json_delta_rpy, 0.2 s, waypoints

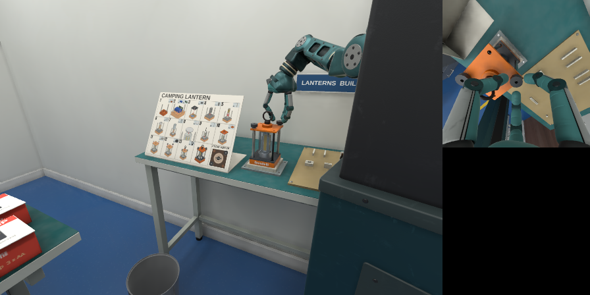R 313 445 183, 0 0 -100, 55 -84 0, 33, tips 0 -25 153, 21 12 153, -22 13 153. Base. Camera -408 41 370, 66 66 -35, 70 -72 -2

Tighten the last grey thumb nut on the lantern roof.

{"arm": {"position": {"x": 0.0, "y": 0.0, "z": -10.0}, "rotation": {"roll": 0.0, "pitch": 0.1, "yaw": 4.6}, "grip": 0.23, "thumb": {"thumb_x": 0.0, "thumb_y": -0.1, "thumb_z": 0.0}, "index": {"index_x": 0.1, "index_y": 0.0, "index_z": 0.0}, "middle": {"middle_x": 0.4, "middle_y": 0.0, "middle_z": 0.0}}}
